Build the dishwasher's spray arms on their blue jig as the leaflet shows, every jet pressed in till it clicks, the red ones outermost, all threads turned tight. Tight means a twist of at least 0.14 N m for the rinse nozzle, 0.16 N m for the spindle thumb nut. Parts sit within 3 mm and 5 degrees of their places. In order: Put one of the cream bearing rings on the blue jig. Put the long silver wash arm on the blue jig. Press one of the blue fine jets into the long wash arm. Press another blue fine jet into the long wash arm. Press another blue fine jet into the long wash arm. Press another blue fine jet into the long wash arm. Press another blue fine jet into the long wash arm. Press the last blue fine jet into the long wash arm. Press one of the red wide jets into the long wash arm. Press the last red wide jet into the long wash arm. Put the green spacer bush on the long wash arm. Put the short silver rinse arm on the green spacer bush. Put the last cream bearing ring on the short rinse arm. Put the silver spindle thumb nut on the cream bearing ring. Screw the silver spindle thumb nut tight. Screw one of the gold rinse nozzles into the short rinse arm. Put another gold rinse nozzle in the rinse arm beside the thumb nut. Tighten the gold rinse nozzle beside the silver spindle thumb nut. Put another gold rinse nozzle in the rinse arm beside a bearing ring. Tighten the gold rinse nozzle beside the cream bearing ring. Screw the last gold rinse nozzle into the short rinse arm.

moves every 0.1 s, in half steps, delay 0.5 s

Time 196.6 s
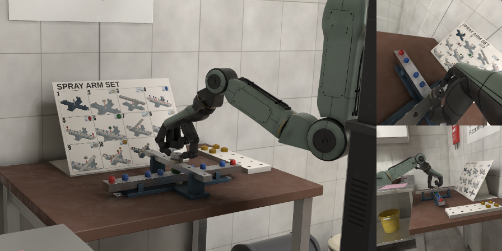C511 R495601644500600500417500556022t523528628i522586630m508552589r487548580e587569581

Rt500504500
Rt500499500i500496500
R500500500500502500500t500497500i500496500
R500500500500504500500i500495500
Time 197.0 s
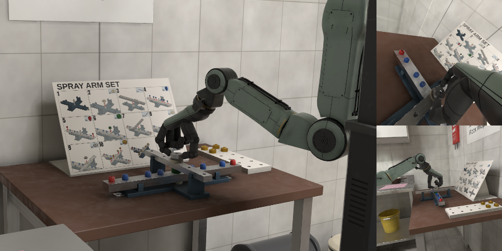C511 R495601644500600500417500556022t523528628i522586630m508552589r487548580e587569581

R500500500500506500500t500503499i500497499
R502500499500510500500t501511497i501492496m500500497r500500497
R502500499500518500500t502517494i503486492m500500496r500500496
R502500499500528500500t502517494i503484492
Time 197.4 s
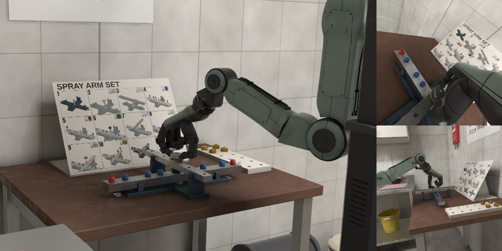C511 R495601644500600500417500556017t522531629i523581630m508552589r487548580e587569581

R502500499500544500500t502518494i503482492m500500496r500500496
R502500499500556500500t504518493m500500496
R503500501500550500500m500500496r500500497
R503500501500536500500m500500496r500501497
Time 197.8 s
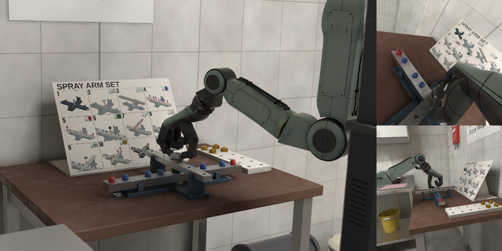C511 R495601644500600500420500560015t522531628i523578630m508552589r487548579e587569580

R503500501499522498500
Rm500500496r500501497
hold
R500500500500502500500m500501497r500501497
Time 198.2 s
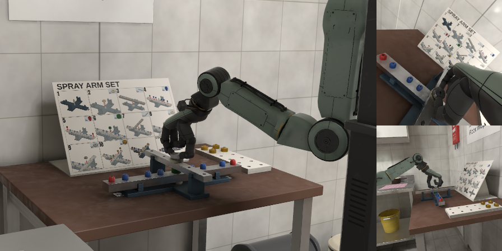C511 R495601644500600500442500582013t519533629i523578630m508553583r487548574e587569581

hold
hold
R500500500500520500500t507517492r499501499
R500500500500534500500
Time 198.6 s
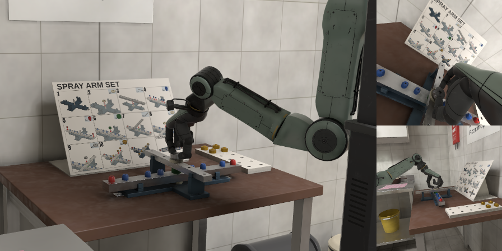C511 R495601644500600500457500590013t519533629i523578631m508553579r487550570e585569581

R500500500499526498500
hold
hold
hold
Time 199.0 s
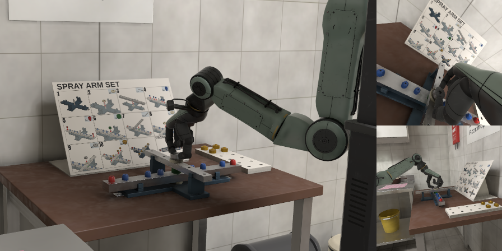C511 R495601644500600500457500590014t519533629i523578631m508554576r487550568e586569581

hold
Rt504509496i502491496
Rt500499500i500499500
Ri500501500
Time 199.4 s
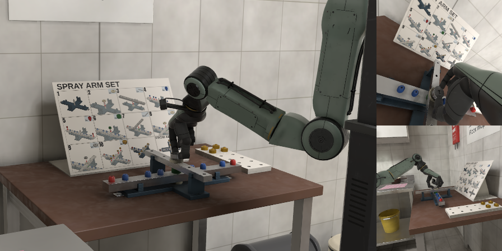C511 R496601644500600500472500596014t519533629i523577630m508554576r486551567e583569582

Rt500499500
Rt501499500i500501500
Rt501498500i500501500
Rt501494500i499505500m500500501r500500501
Rt502491501i499508499m500499506r500498506
Rt502494499m500500507r501497508
Rt502500500i500503500m500500507r501497508
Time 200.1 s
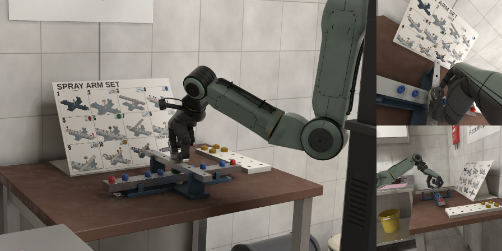C511 R496601644500600500473500596016t519532629i523579631m508554576r486551567e583569582

Rt501503499m500500507r500499506
Rt501502500i500499500m500499506r500500504
R502490504r500501503
R502472508m500500502
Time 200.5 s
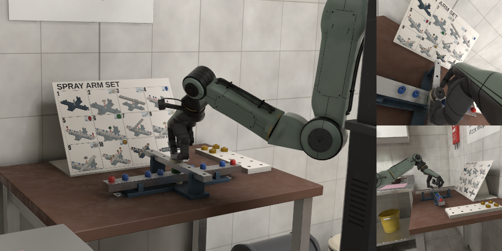C511 R495601644500600500473500596026t520524630i522586630m508553580r486550571e582569583

R510472531500504500500r500500501
R523488569500508500500
R532502596500512500500
R534506604500512500500
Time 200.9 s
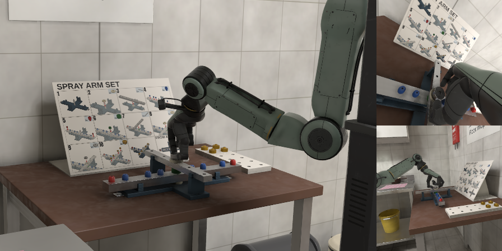C511 R495600644500600500473500596025t522526629i522587630m508552588r486548578e582569583

R534508604502512499500
R534506604503512501500
R536506603503514501500
R537506605502514499500
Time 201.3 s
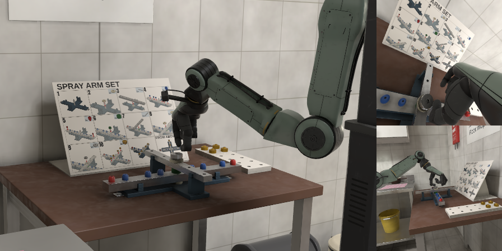C511 R499596654500600500477500597025t522526629i522587630m508553589r487548580e580569585

R535506606502512499500
R534506607503512501500
R534506604503512501500
R534506604502514499500
